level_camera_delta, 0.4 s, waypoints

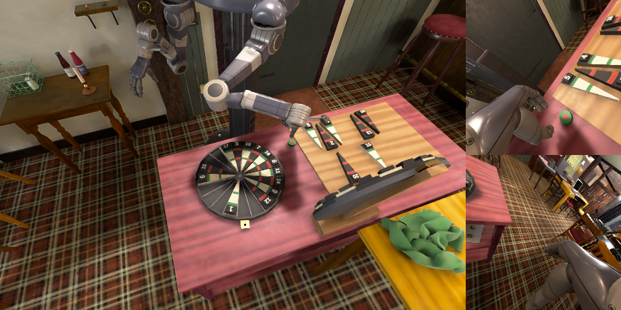R -422 703 897, 0 100 0, -50 0 -87, 96, tips 15 -12 123, 21 106 124, 4 106 125, -13 107 122, -28 104 102. L 238 785 682, 0 100 0, -10 0 -99, 36, tips 15 -21 125, 23 -72 126, 6 -72 125, -10 -40 66, -22 -39 59. Base. Camera 887, -2 82 58, 100 3 0

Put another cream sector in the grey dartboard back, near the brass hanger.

R500500500 L600524583500459500501t500500500i500500500m500500500r500500500l501501500
